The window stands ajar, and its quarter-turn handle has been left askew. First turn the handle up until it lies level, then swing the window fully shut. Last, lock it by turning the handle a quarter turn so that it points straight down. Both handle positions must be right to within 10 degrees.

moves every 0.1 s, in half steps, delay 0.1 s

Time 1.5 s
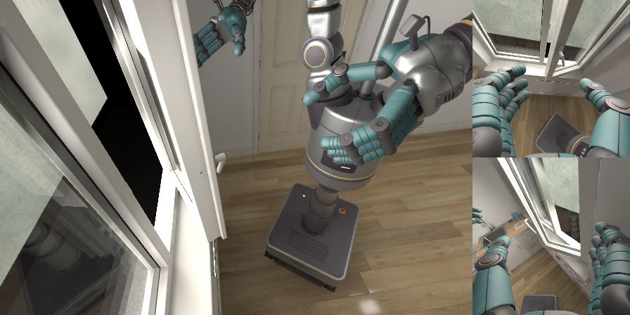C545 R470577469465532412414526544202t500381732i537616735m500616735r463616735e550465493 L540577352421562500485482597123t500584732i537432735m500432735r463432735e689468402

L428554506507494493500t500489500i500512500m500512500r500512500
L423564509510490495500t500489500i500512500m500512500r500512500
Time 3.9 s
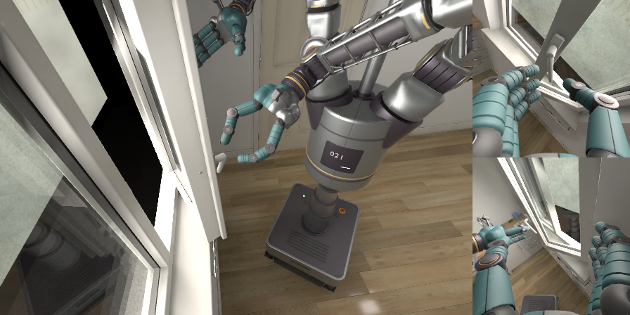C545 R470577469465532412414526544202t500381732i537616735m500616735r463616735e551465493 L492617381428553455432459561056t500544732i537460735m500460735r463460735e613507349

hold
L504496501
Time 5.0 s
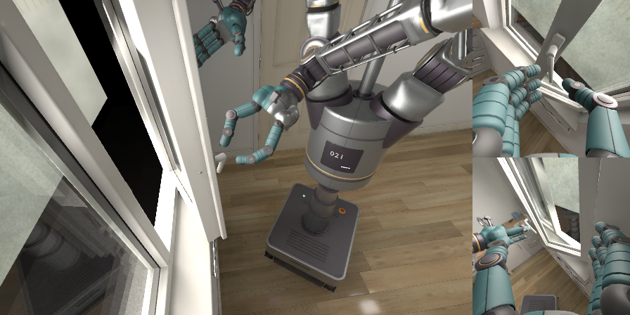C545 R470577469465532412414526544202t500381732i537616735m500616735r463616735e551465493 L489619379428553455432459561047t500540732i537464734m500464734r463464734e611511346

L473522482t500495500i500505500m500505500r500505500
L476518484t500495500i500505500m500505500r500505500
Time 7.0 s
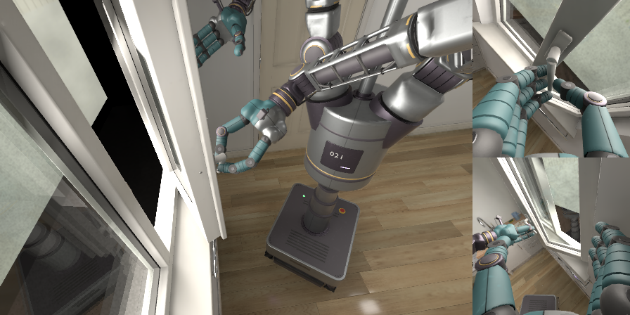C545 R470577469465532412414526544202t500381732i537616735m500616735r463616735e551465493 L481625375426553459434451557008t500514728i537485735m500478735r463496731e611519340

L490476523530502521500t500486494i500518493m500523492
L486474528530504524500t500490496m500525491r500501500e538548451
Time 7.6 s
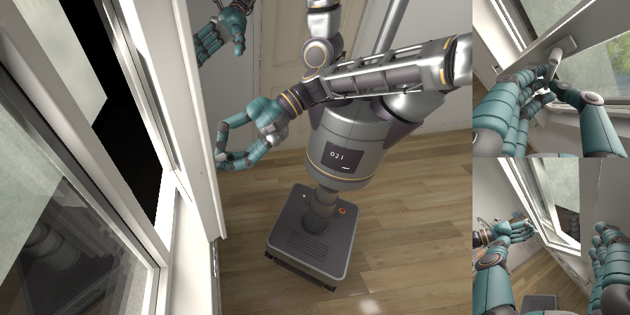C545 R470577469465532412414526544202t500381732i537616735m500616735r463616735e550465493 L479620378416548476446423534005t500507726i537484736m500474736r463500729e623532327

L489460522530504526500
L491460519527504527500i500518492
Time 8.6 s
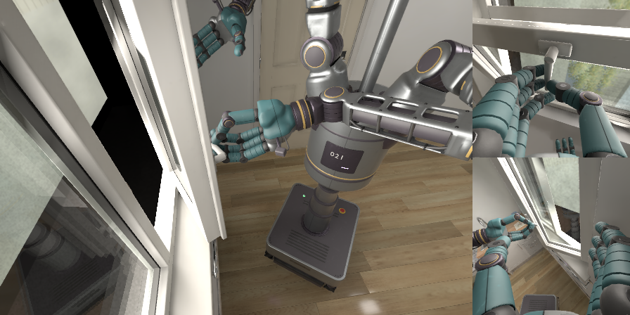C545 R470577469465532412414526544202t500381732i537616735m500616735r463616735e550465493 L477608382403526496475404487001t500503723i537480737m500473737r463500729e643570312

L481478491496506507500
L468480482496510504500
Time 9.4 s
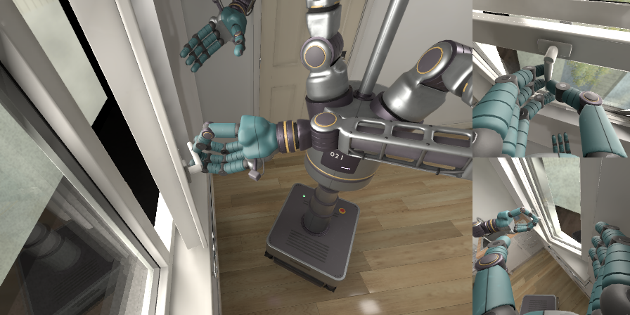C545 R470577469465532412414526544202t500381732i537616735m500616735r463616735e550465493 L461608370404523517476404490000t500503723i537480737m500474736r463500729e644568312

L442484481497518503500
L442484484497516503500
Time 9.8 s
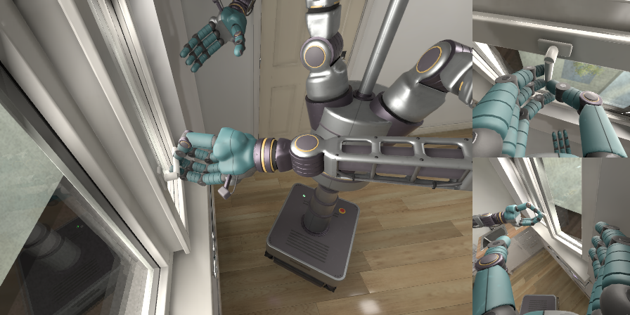C545 R470577469465532412414526544202t500381732i537616735m500616735r463616735e550465493 L449608365408522532475404493000t500503723i537481737m500474736r463500729e634564314

L456484496496510504500
L467484501497508503500
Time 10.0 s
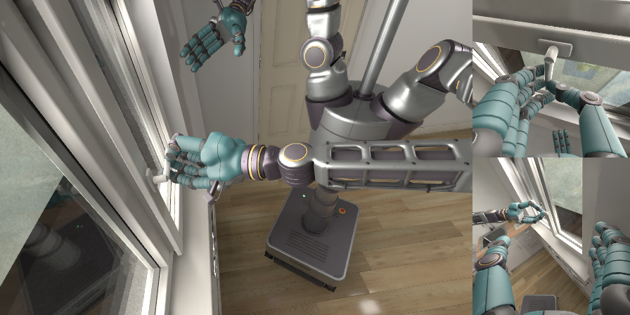C545 R470577469465532412414526544202t500381732i537616735m500616735r463616735e550465493 L444608363410523536474404495000t500503723i537481737m500474736r463500729e629564315

L478484504497504503500
L488484508
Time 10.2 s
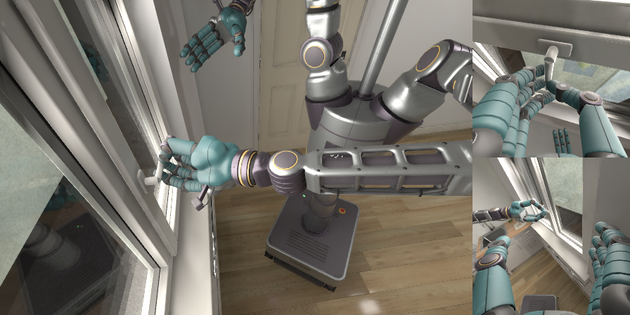C545 R470577469465532412414526544202t500381732i537616735m500616735r463616735e550465493 L441608362411522540474404496000t500503723i537481737m500474736r463500729e627563316

L485484508497498503500
hold
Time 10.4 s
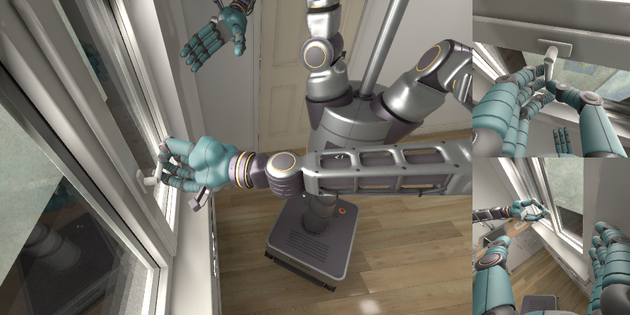C545 R471577469465532412414526544202t500381732i537616735m500616735r463616735e550465493 L441608362411523540474404497000t500502723i537481737m500474736r463500729e626563316

hold
L486488509494500500500
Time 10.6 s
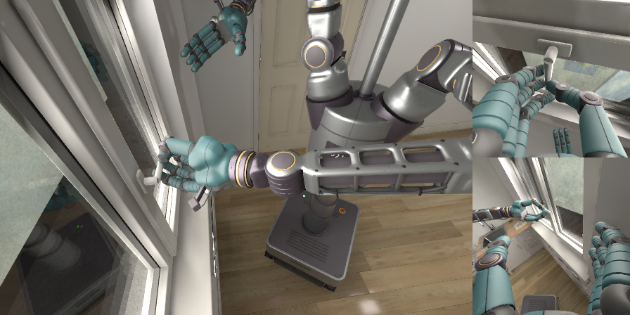C545 R470577469465532412414526544202t500381732i537616735m500616735r463616735e550465493 L441608362411523540474404497000t500502723i537481737m500474736r463500729e626562317

L484492510488500495500
L482498511479500487500
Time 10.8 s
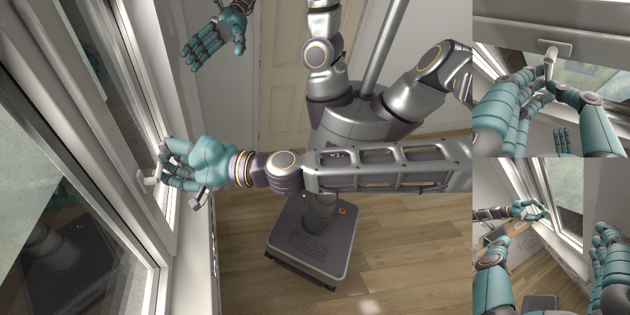C545 R470577469465532412414526544202t500381732i537616735m500616735r463616735e550465493 L441608362412525540472404498000t500503723i537481737m500475736r463500729e625557318

L481508510472498483500
L479518508465496482500
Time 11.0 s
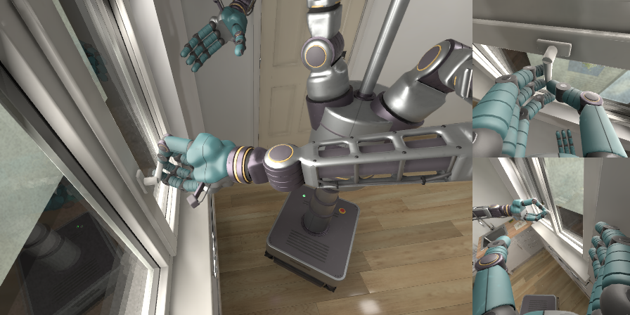C545 R471577469465532412414526544202t500381732i537616735m500616735r463616735e550465493 L441609362413532538468406505000t500503722i537481737m500476736r463500729e622546322

L479526506459496483500
L480528501458498484500
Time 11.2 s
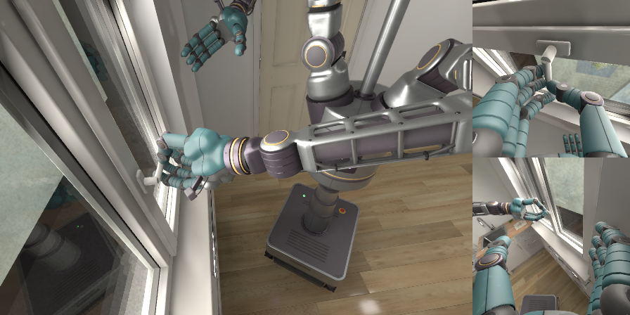C545 R471577469465532412414526544202t500381732i537616735m500616735r463616735e550465493 L441611363415540533463409516000t500503722i537481737m500476736r463500729e618534328

L481530497458498487500
L481532494458498490500
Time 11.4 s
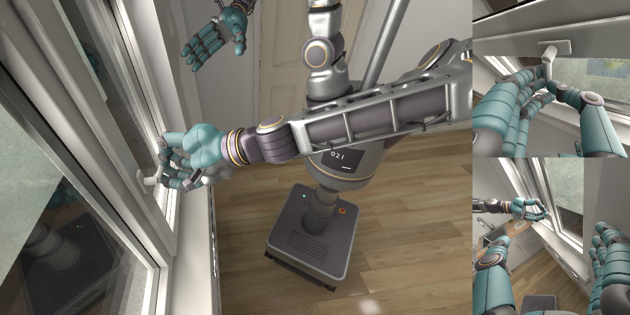C545 R471577469465532412414526544202t500381732i537616735m500616735r463616735e550465493 L441613362416548526459413528000t500503722i537481737m500476736r463500729e614525335

L482532490458498490500
L484532485457498491500
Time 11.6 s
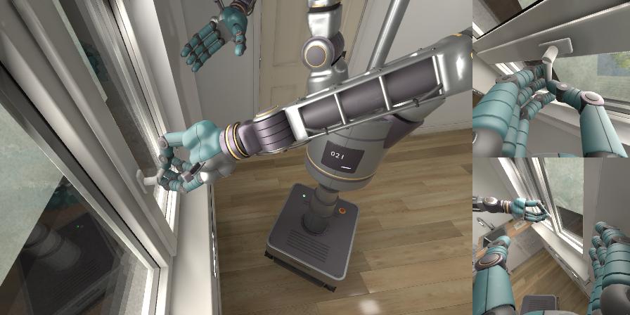C545 R471577469465532412414526544202t500381732i537616735m500616735r463616735e550465493 L441616361417553519457419540000t500503722i537482737m500476736r463500729e610518341

L483530483458498493500
L484530478458498493500
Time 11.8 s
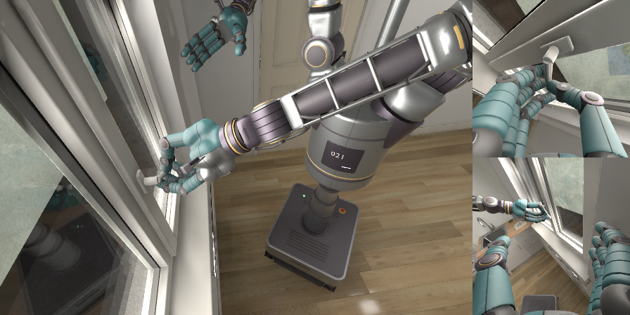C545 R471577469465532412414526544202t500381732i537616735m500616735r463616735e550465493 L441619360418556511456426551000t500503722i537483736m500476736r463500729e607512348

L483528474460498494500
L485526471460496494500
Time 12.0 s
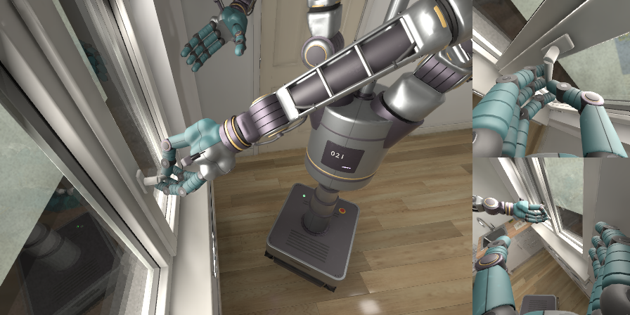C545 R471577470465532412414526544202t500381732i537616735m500616735r463616735e550465493 L441621359419558503455435561000t500503722i537483736m500476736r463500729e602507356

L488524468461496492500
L491522465461496492500e428464615
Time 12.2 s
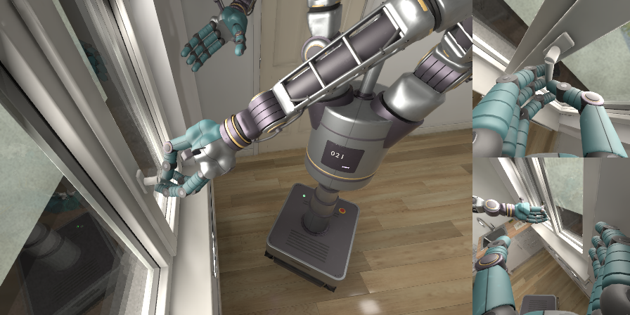C545 R471577470465532412414526544202t500381732i537616735m500616735r463616735e550465493 L442623357419559494454444569000t500504722i537483736m500476736r463500729e598503365

L492520461460494494500e428472618
L493516462460494494500e431484618
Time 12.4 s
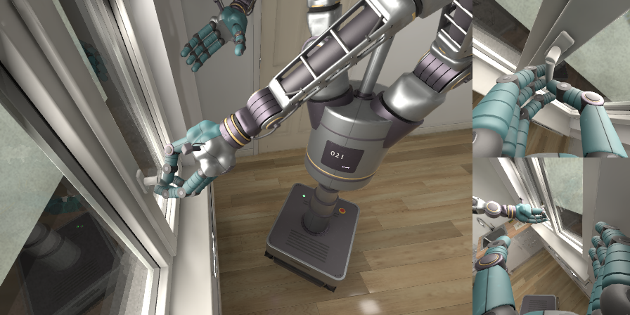C545 R470577470465532412414526544202t500381732i537616735m500616735r463616735e550465493 L442625354420559486453455576000t500504722i537484736m500476735r463500729e592499375

L496512459460494494500e432492616
R503496497 L499508459460494494500e432500616
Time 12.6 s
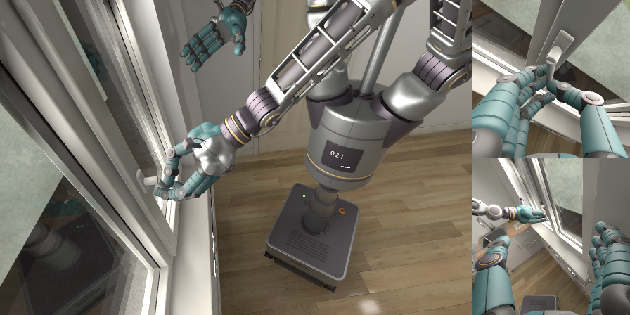C545 R470577470465532412414526544202t500381732i537616735m500616735r463616735e551465493 L442626352421557478452466581000t500504722i537484736m500477735r463500729e588498385

L499506459460492494500e433506615
L500502460461492495500e437514610
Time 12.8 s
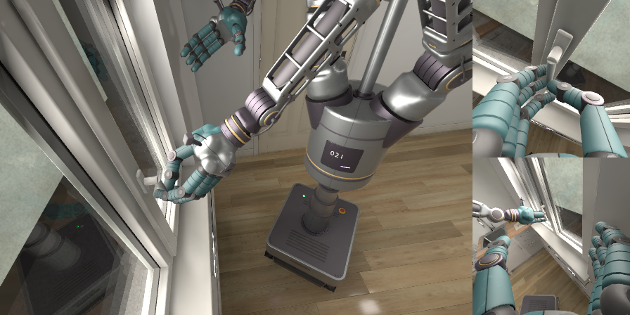C545 R470577470465532412414526544202t500381732i537616735m500616735r463616735e551465493 L443627350422555470452478585000t500505723i537485736m500477735r463500729e583497395

L501498463464492495500
L499496467473494497500
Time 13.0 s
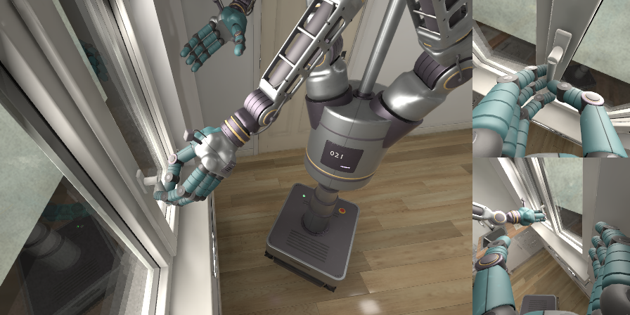C545 R470577470465532412414526544202t500381732i537616735m500616735r463616735e551464493 L444628347424552462451490587000t500506723i537485736m500479735r463500729e578498404

L498494469482494500500
L497494468
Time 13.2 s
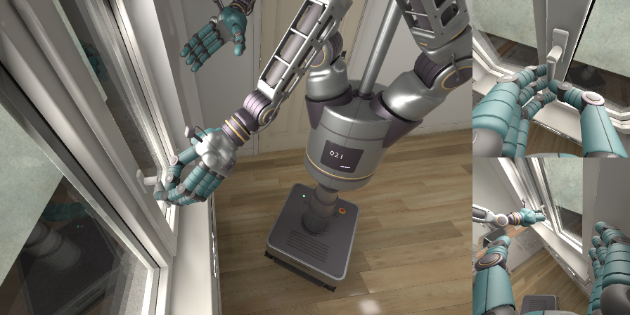C545 R470577470465532412414526544202t500381732i537616735m500616735r463616735e551464493 L444627347424550458450497587000t500508724i537484736m500483734r463500729e576499409

hold
hold
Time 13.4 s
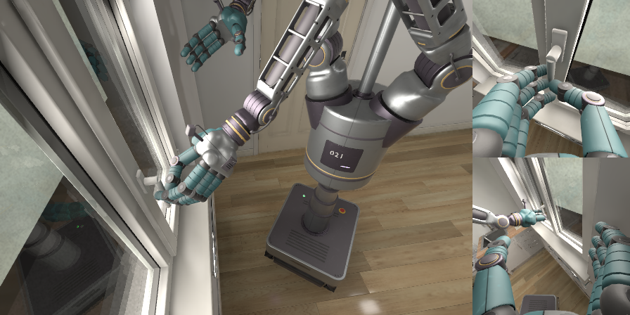C545 R470577470465532412414526544202t500381732i537616735m500616735r463616735e551464493 L444627347424550457450499587000t500509725i537484736m500484733r463500729e576499410

hold
L497494479t500491497i500513495m500508497
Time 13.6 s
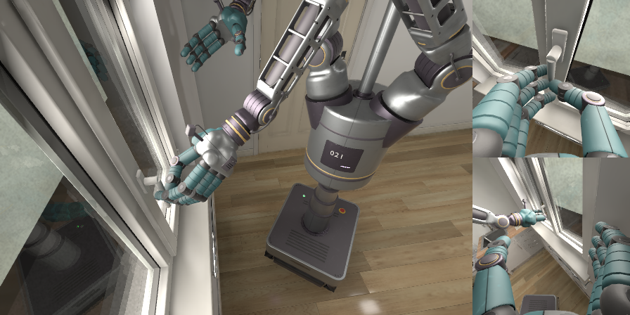C545 R470577470465532412414526544202t500381732i537616735m500616735r463616735e551464493 L444627347425550457450499587000t500509725i537484736m500485733r463500729e576499410

L499494486t500497499i500504498m500503499
L501494493t500501500i500499500m500499500r500499500
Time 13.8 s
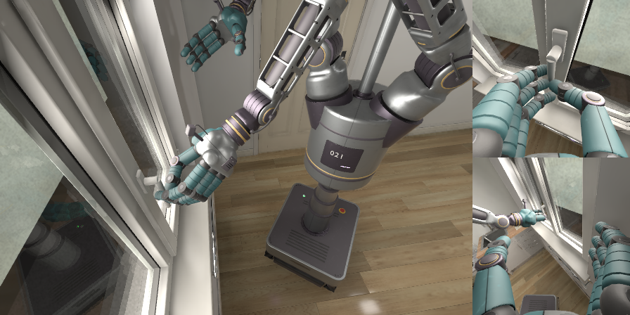C545 R470577470465532412414526544202t500381732i537616735m500616735r463616735e551465493 L444627347425550457450499586000t500509725i537484736m500485733r463500729e576498411

L503494497t500501500i500499500m500498500r500498500
L503494500t500502500i500498500m500497500r500497500
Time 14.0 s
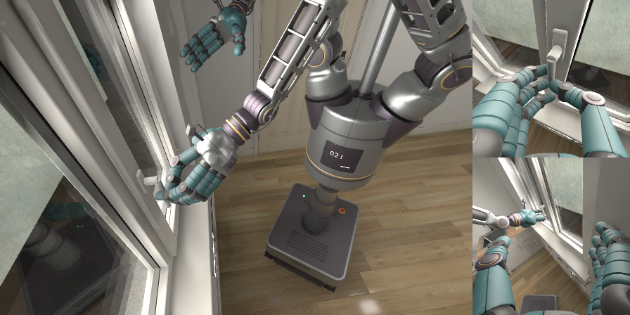C545 R470577469465532412414526544202t500381732i537616735m500616735r463616735e551464493 L445627347425549456449499586000t500510725i537483737m500484733r463500729e576498412

L503492503t500502500i500498499m500497500r500497500
R504496501 L507490507t500508502i500494499m500494501r500491502
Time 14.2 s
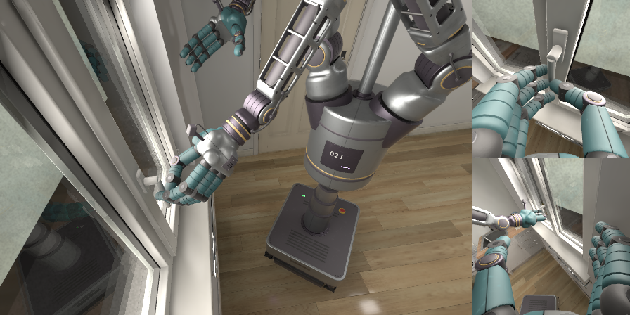C545 R470577469465532412414526544202t500381732i537616735m500616735r463616735e551465493 L445627347425549455449500586000t500511725i537482737m500482733r463498729e576498413

L515486510t500521505i500489498m500488501r500478504
L532476518t500528506i500482499m500483501r500472505
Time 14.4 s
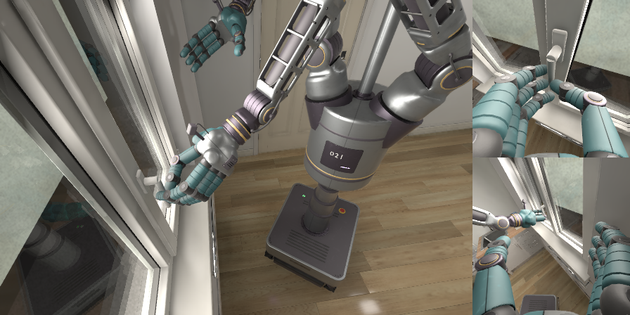C545 R470577469465532412414526544202t500381732i537616735m500616735r463616735e551464493 L445627348425549455449500586008t500515726i537478736m500479734r463493730e576497413

R506496502 L548466527t500527504i500482499m500481500r500472503
L560458537t500524502i500482500m500481500r500476501e540460533
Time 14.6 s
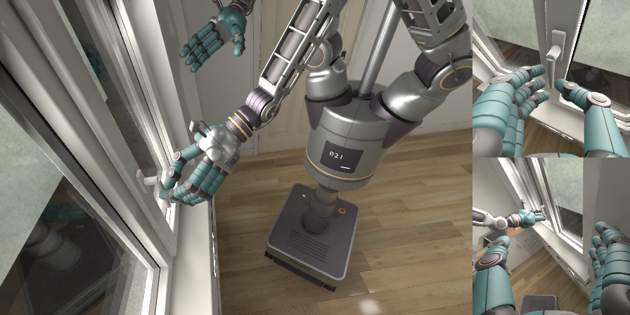C545 R470577469465532412414527544202t500381732i537616735m500616735r463616735e551464493 L449624350425548455449500586036t500533730i537467735m500468734r463474734e580493415

L566456540t500521501i500483500m500482500r500479501
L566456540r500485500
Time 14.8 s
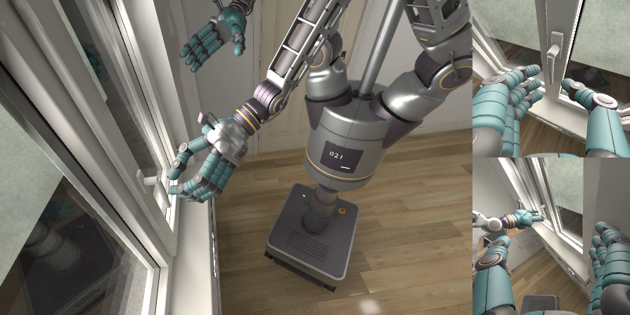C545 R470577469465532412414526544202t500381732i537616735m500616735r463616735e551465493 L453621353425548455449500586056t500543731i537459735m500459734r463462734e583491416

L562458536t500506500m500494500
L546468527r500496500
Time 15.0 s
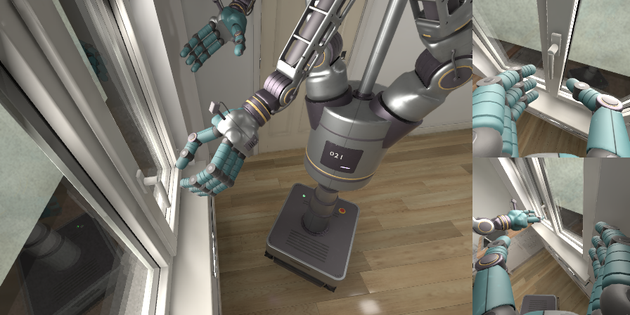C545 R470577469465532412414526544202t500381732i537616735m500616735r463616735e551465493 L462616358424548455449500586079t500555732i537449735m500448734r463449734e592484420

R503498503 L531480517
L515490508
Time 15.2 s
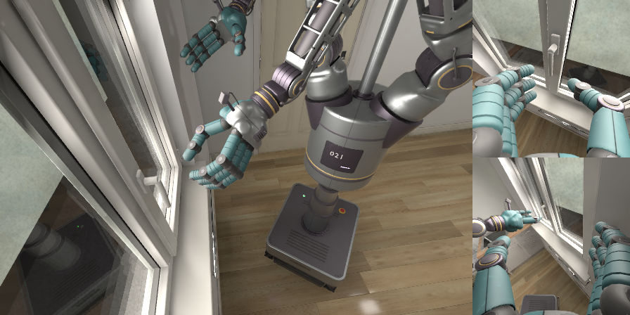C545 R470577469465532412414526544202t500381732i537616735m500616735r463616735e551465493 L466613360425548455449500586080t500556732i537448735m500448734r463448734e595481422

hold
hold
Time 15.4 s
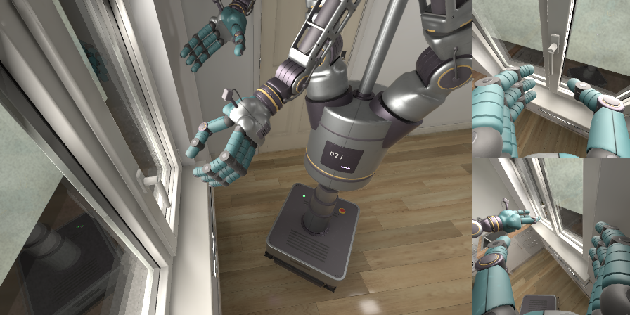C545 R470577469465532412414526544202t500381732i537616735m500616735r463616735e551465493 L467613361425548455449500586080t500556732i537448735m500448734r463447734e595481422

hold
hold
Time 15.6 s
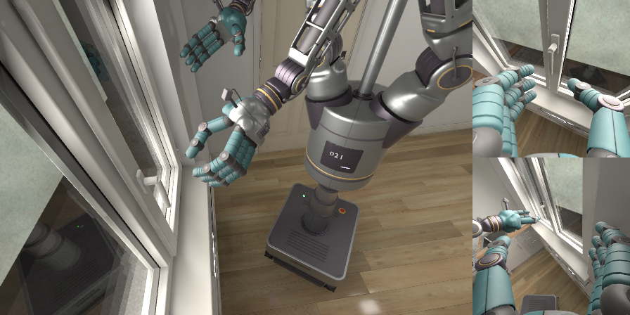C545 R470577469465532412414526544202t500381732i537616735m500616735r463616735e551465493 L467613361425548455448500586080t500556732i537448735m500448734r463447734e595481422

hold
R504496501
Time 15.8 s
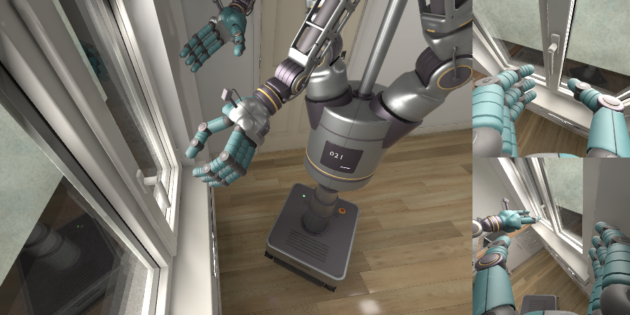C545 R470577469465532412414526544202t500381732i537616735m500616735r463616735e551465493 L467613361425548455448500586080t500556732i537448735m500448734r463447734e595481422

L504496501
hold
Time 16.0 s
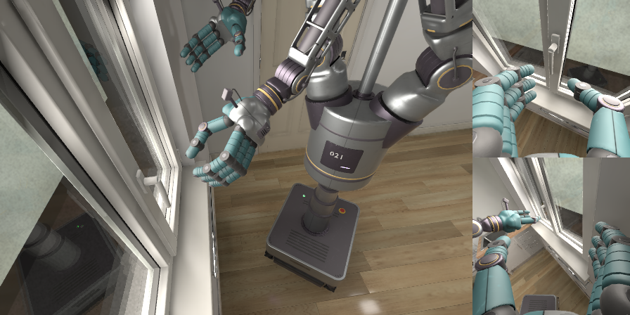C545 R470577469465532412414526544202t500381732i537616735m500616735r463616735e551465493 L467613361425548455448500586080t500556732i537448735m500448734r463447734e596481422

hold
hold
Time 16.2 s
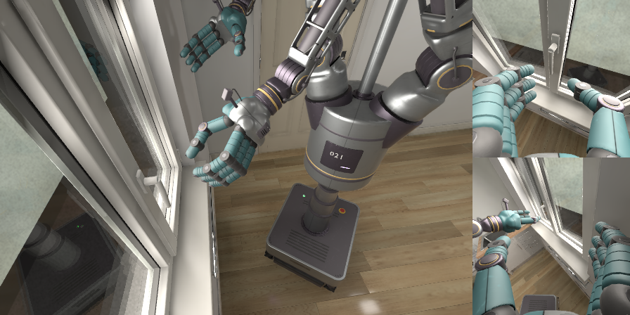C545 R470577469465532412414526544202t500381732i537616735m500616735r463616735e551465493 L467613361425548455448500586080t500556732i537448735m500448734r463447734e596481422

hold
hold
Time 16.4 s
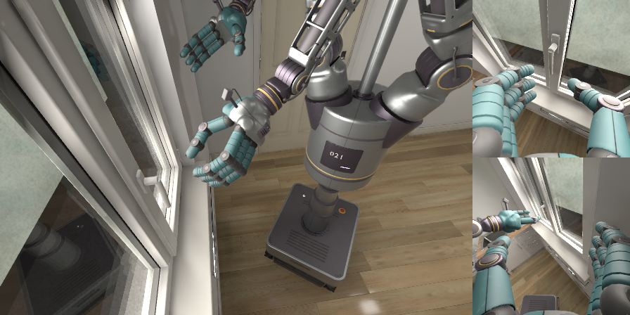C545 R470577469465532412414526544202t500381732i537616735m500616735r463616735e551465493 L467613361425548455448500586080t500556732i537448735m500448734r463447734e596481422

hold
hold
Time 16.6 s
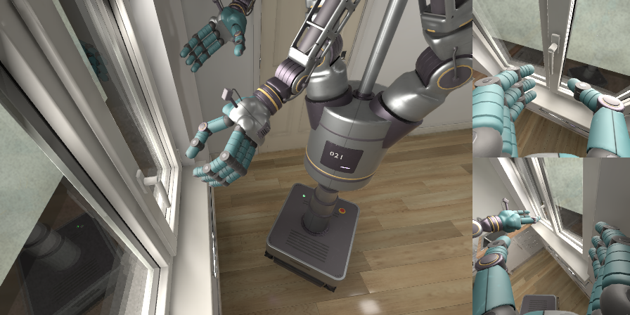C545 R470577469465532412414526544202t500381732i537616735m500616735r463616735e551465493 L467613361425548455448500586080t500556732i537448735m500448734r463447734e596481422

done
